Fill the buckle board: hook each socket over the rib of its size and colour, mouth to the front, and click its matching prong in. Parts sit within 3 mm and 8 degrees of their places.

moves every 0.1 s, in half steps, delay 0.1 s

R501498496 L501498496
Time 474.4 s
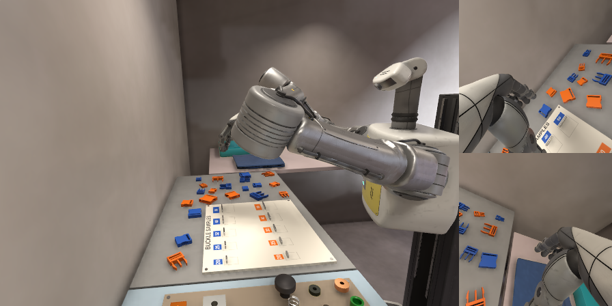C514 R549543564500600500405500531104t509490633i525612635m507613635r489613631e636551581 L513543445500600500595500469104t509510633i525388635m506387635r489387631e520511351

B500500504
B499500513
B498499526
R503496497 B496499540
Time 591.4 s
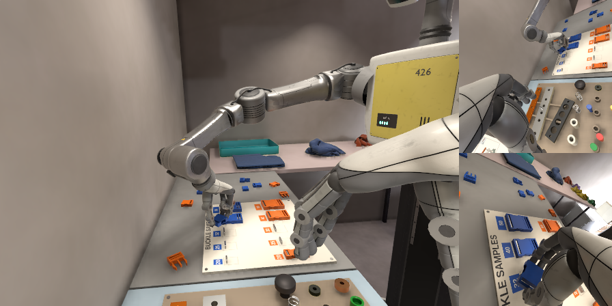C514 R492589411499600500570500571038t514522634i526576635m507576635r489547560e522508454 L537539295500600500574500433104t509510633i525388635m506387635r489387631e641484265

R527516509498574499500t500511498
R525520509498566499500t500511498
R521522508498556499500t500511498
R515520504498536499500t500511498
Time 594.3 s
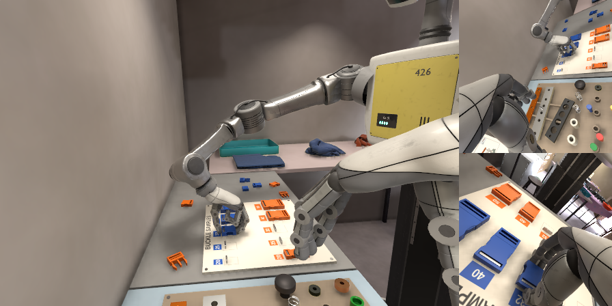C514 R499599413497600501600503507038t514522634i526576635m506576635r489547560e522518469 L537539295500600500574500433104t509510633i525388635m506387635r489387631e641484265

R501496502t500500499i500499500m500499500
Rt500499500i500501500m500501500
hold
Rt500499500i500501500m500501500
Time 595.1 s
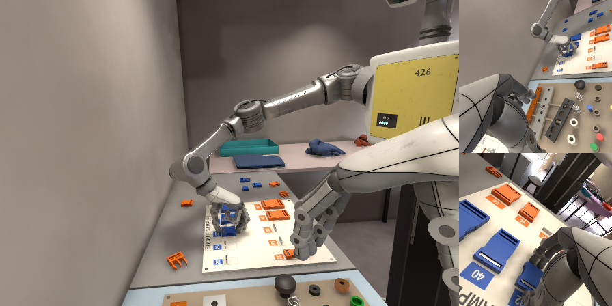C514 R499598413497600501600503507048t513517634i526582635m507582635r489547560e522518470 L537539295500600500574500433104t509510633i525388635m506387635r489387631e641484265

R502484501t499495500r500499506
R503476503500498500500t500498500r500499506
R504468509
R505462528500492500500r500499503
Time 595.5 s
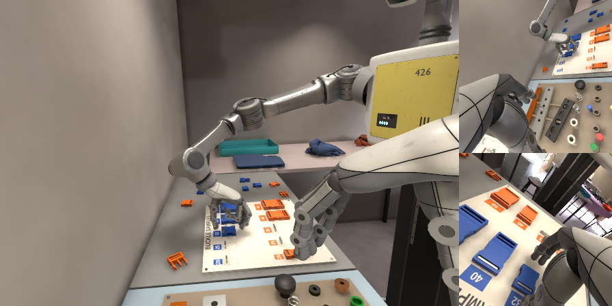C514 R499594413496600501600503508062t512511634i526590635m507590635r489544569e522516471 L537539295500600500574500433104t509510633i525388635m506387635r489387631e641484265

R506460553500482500500r500499502
R511466584500472500500
R516478612501464498500
R518490627501458496500
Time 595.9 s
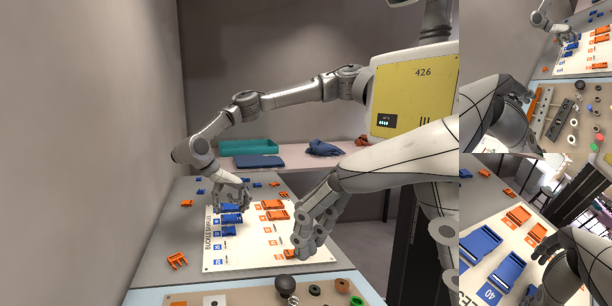C514 R501587426496600500597504523063t512511634i526590635m507590635r489543571e521509481 L537539295500600500574500433104t509510633i525388635m506387635r489387631e641484265

R516496633501456498500e511464584
R518498635501456498500
R518500633503454497500
R518500633503454497500
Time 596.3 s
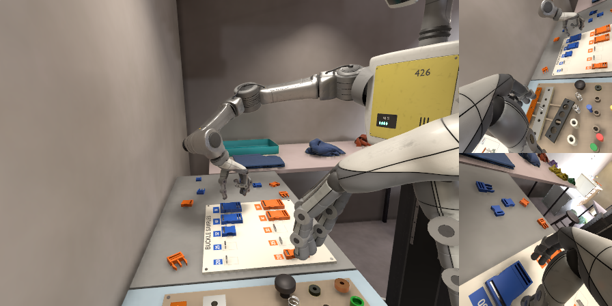C514 R505586454497600498585504553063t512511634i526590635m507590635r489543571e524501501 L537539296500600500574500433104t509510633i525388635m506387635r489387631e641484265

R518500633502456499500
R518500635502456499500
R518500635502454499500
R518500633502454499500
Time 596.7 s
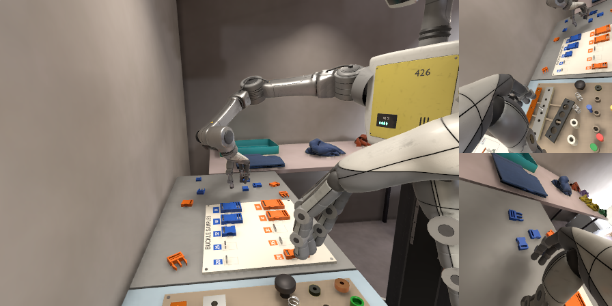C514 R509586482498600498562503578063t512511634i526590635m507590635r489543571e531494520 L537539296500600500574500433104t509510633i525388635m506387635r489387631e641484265

R519502631502456499500
R519508631502456499500
R519518631502456499500e556470561
R517524624502458499500
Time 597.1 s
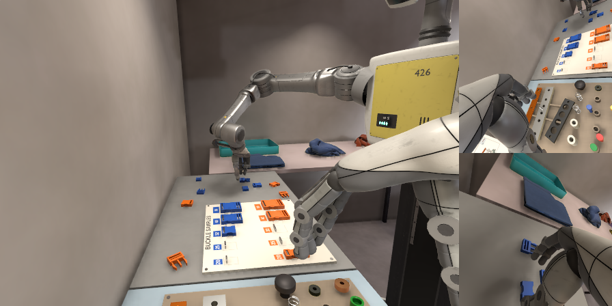C514 R512588510500600498533502594063t512511634i526590635m507590635r489543571e544486537 L537539296500600500574500433104t509510633i525388635m506387635r489387631e641484265

R514528609502462501500
R513528582502472501500
R508520548502484501500
R503512521502492501500
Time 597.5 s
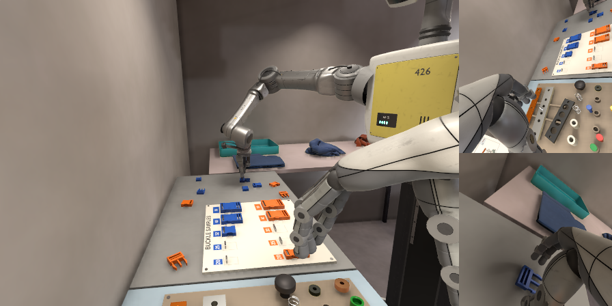C514 R515594530501600499509501600063t512511634i526590635m507590635r489543571e555482547 L537538296500600500575500433104t509510633i525388635m506387635r489387631e641484265

R502504507
hold
hold
hold
hold
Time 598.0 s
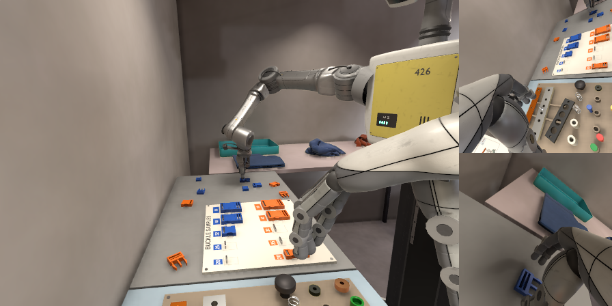C514 R516595532500600500507500600063t512511634i526590635m507590635r489543571e556483548 L537539296500600500574500433104t509510633i525388635m506387635r489387631e641484265

hold
R501498498
hold
R501498498
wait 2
R502510501t500503500i500498500m500498500
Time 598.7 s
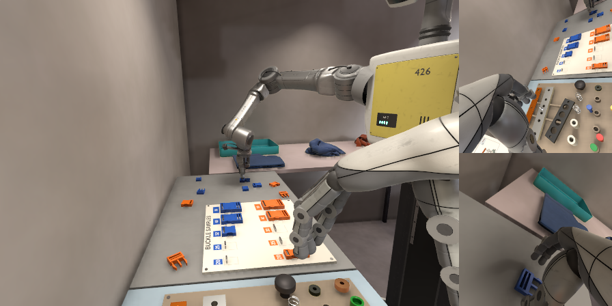C514 R515595531500600500507500600063t512511634i526590635m507590635r489543571e556483547 L537539296500600500574500433104t509510633i525388635m506387635r489387631e641484265

R502522499499500502500t501506500i500495500m500495500
R502524499i500495500
R502518501t501504500i500495500m500495500
R501514502t501504500i500495500m500495500
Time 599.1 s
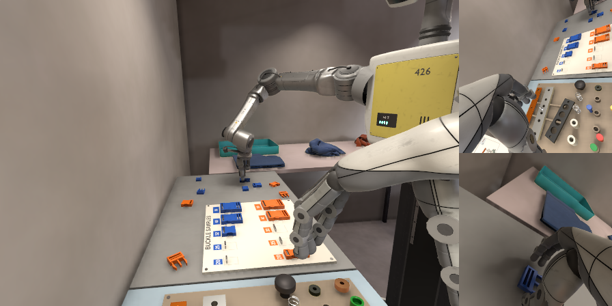C514 R515598531500600500507501600054t513516634i526585635m507586635r489543571e554485547 L537539296500600500575500433104t509510633i525388635m506387635r489387631e641484265

R502510501i500495500m500495500
Rt501504500i500495500m500495500
Ri500495500m500495500
Rt501503500i500495500m500495500
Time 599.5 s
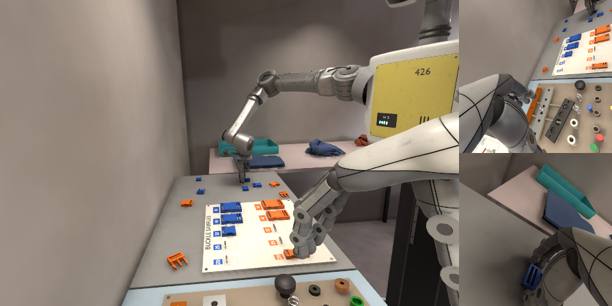C514 R515601531500600500507501600043t514520634i526579635m507579635r489543571e553486546 L537539296500600500574500433104t509510633i525388635m506387635r489387631e641484265

Rt500503501i500495500m500495500
Rt500499500i500495500m500495500
Rt500508499i499496499m500497499r500500499
R502490501t502527493i498489497m500490496r500500497
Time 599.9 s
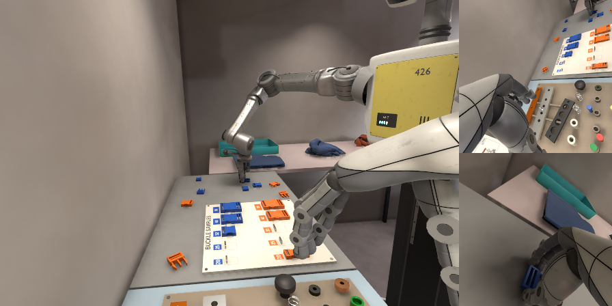C514 R515601531500600500507500600038t514521634i526574636m507574636r489543571e553486546 L537539296500600500575500433104t509510633i525388635m506387635r489387631e641484265

R502478499t505543484i497482494m499483492
R503462497502502501500t505545482i497479493m499480491r500500497
R503452490502508501500t505545482i497476492m499478490r500500497
R501450471500522500500t505544482r500500497
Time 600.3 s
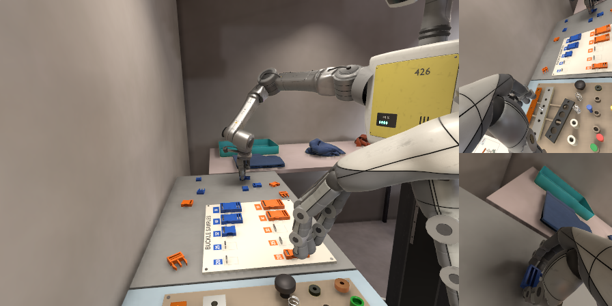C514 R515597531500600500508500600034t514524634i525574635m506574635r489543568e555484547 L537539296500600500574500433104t509510633i525388635m506387635r489387631e641484265

R502454447500538500500t505544482r500500497
R502466424500556500500t505544482r500501497
R502480405500568500500t505544482r500501497e446522453
R503492397499574498500t505544482r500501497e442530445
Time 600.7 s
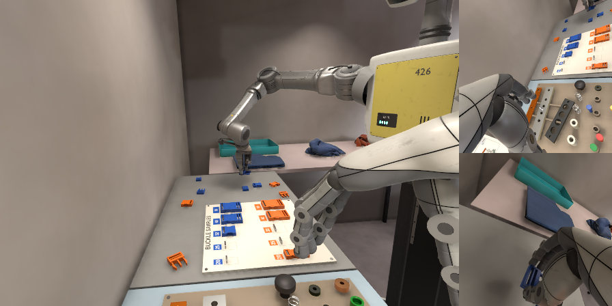C514 R515587521499600500534500594034t514524634i525574635m506574635r489544564e551483544 L537538296500600500575500433104t509510633i525388635m506387635r489387631e641484265

R501496395498576499500t505544482i498476492r500501498
R503500395500578500500t504544482
R506500394498578499500t504545482r500502499
R506500394498578499500t504545482
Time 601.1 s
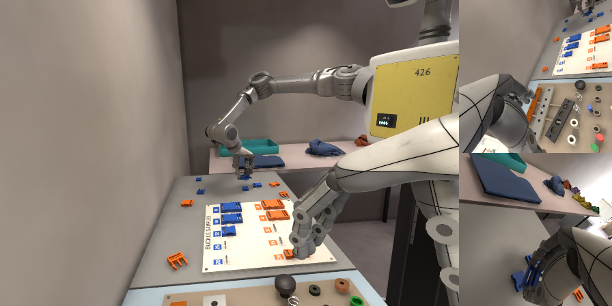C514 R515586499499600501579500562034t514524634i525574635m506574635r489545561e541490534 L537539296500600500574500433104t509510633i525388635m506387635r489387631e641484265

R505500396498578499500t504545482
R503502395498576499500t504545482
R503500395498576501500t504545481e484524475
R503500395498578501500t504545481
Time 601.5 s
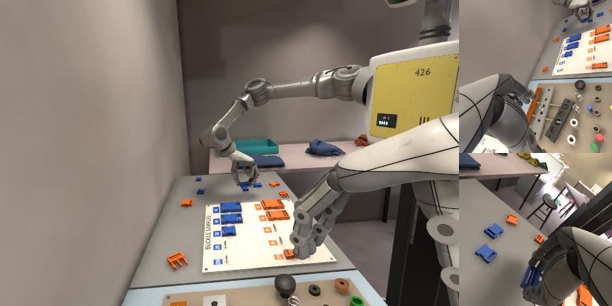C514 R516586476500600501599500510034t514524634i525574635m506574635r489547560e536497527 L537539296500600500574500433104t509510633i525388635m506387635r489387631e641484265

R505500396498578501500t504545482
R505500396498578501500t504545482
R503500397498578501500t504545482
R503502395496578501500t504545481m500478491
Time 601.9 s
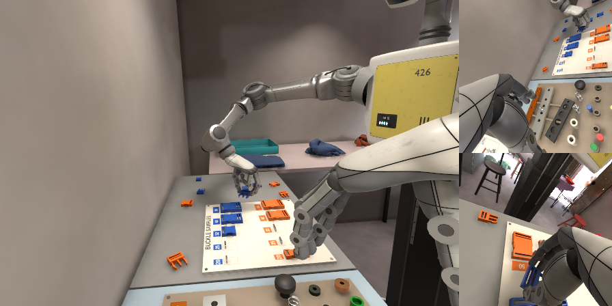C514 R516586454500600502589501455034t514524634i525574635m506574635r489547560e534501524 L537539296500600500574500433104t509510633i525388635m506387635r489387631e641484265

R506504394496578501500t504545481
R505512396498578501500t503545481m499478491
R504522400498576501500t503545482
R504528408498568501500t503544482i497477492
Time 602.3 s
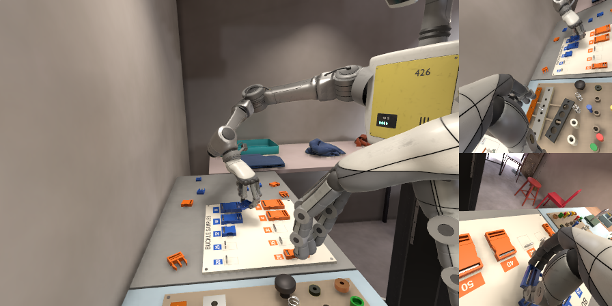C514 R516588431501600502551501414033t514524634i526573635m508574635r489547560e533503521 L537539296500600500575500433104t509510633i525388635m506387635r489387631e641484265

R502528422498558501500t503544482
R504524447495540503500t503544481
R503516472495522503500t503545481
R503508490t503544482
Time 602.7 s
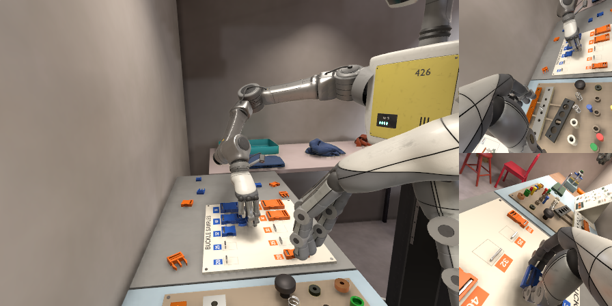C514 R516594415501600501511501401033t514524634i525574635m507574635r489547560e528502512 L537539295500600500574500433104t509510633i525388635m506387635r489387631e641484265

Rt503544482
Rt503544482
Rt503544481
R501500502t503544481
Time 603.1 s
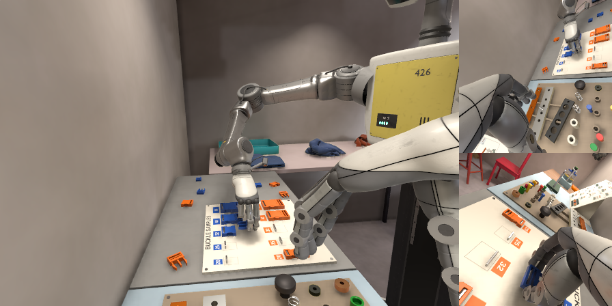C514 R516595413500600500508500400033t514524634i525574635m507574635r489547560e528503511 L537539296500600500574500433104t509510633i525388635m506387635r489387631e641484265

R501508502501502498500t503544482
R500516500501504498500t503544482
R500518500t503544482
R498514501t503544481
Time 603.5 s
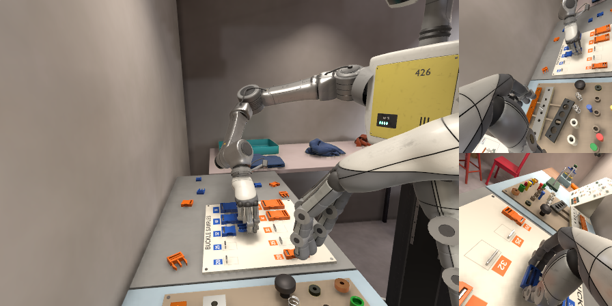C514 R516597413501600500506500400033t514524634i525574635m507574635r489547560e527504511 L537539296500600500575500433104t509510633i525388635m506387635r489387631e641484265

R494508500t503544481
R487502501t503544481
R482500499t503544481
R475500500t503544482
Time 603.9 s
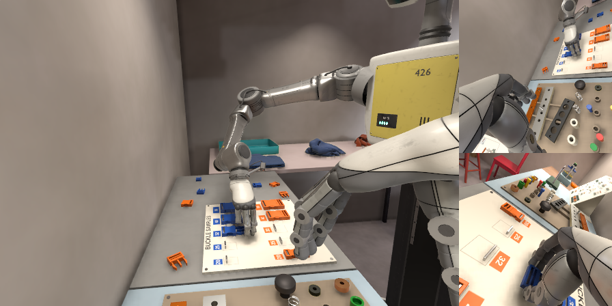C514 R514599413501600500506500400033t514524634i525574635m507574635r489547560e528506510 L537539296500600500574500433104t509510633i525388635m506387635r489387631e641484265

R473498499t503544482
R473498499t503544482
R477500500t503544481
R479500501t503544481
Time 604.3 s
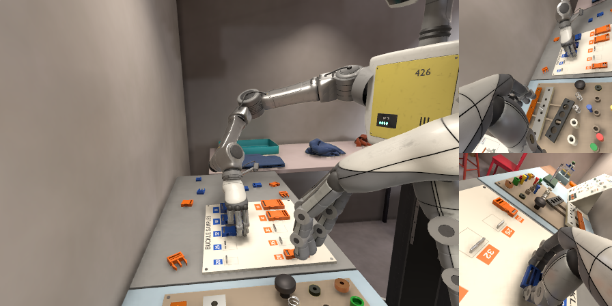C514 R508599413501600500506500400033t514524634i525574635m507574635r489547560e528508509 L537539295500600500575500433104t509510633i525388635m506387635r489387631e641484265

R482500499t503544481
R479502501t503544482
R479502501t503544481i497477492
Rt505544481
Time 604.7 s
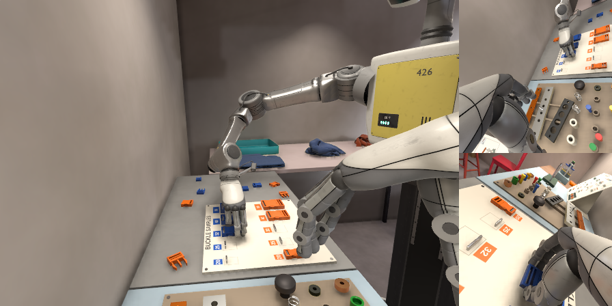C514 R507599413502600500506500400033t514524634i526574635m507574635r489547560e528510508 L538538296500600500574500433104t509510633i525388635m506387635r489387631e641484265

R489500501t505544482i496476492
R501498502t505544482
R508498502t505544482
R512498501t505544481
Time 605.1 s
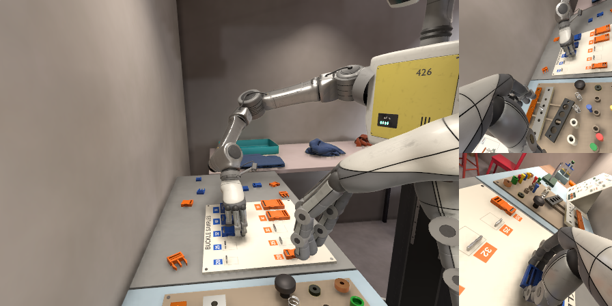C514 R507599413501600500506500400033t514524634i525574636m507574635r489547560e528509509 L537539295500600500574500433104t509510633i525388635m506387635r489387631e641484265

Rt505544481
R510498503t505544481
Rt505544481
Rt505544482
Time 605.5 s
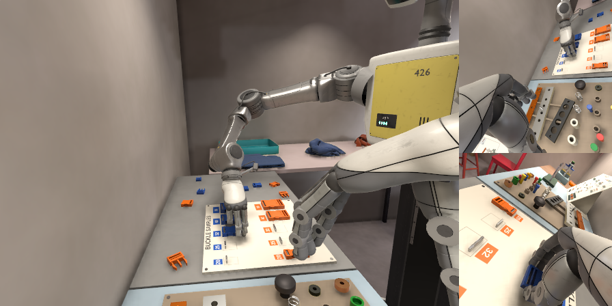C514 R508599413501600500506500400033t514524634i525574636m507574635r489547560e527508509 L537539296500600500575500433104t509510633i525388635m506387635r489387631e641484265

R506500502t503534488i498482494m499483493
R504500501t501512497i500494498m500494498
R499498502t500499500i500501500m501500500
Rm500501500
Ri500501500
Rt500501500i500501500m500501500
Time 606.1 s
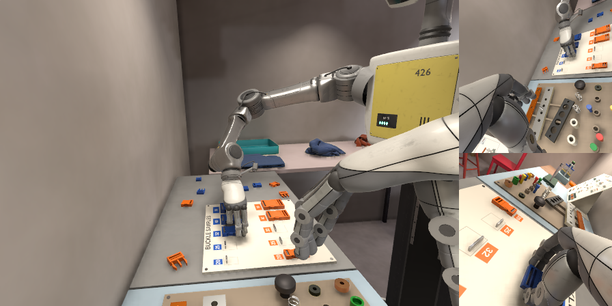C514 R508599413501600500506500400038t514521634i525575636m507575636r489547560e528509509 L537539296500600500575500433104t509510633i525388635m506387635r489387631e641484265

Rt500499500i500503500m500503500
R502494501t499495500i500506500m500507500r500499503
R502490501t499493500i500508500m500509500r500499505
R502486501t499496500m500506500r500499506
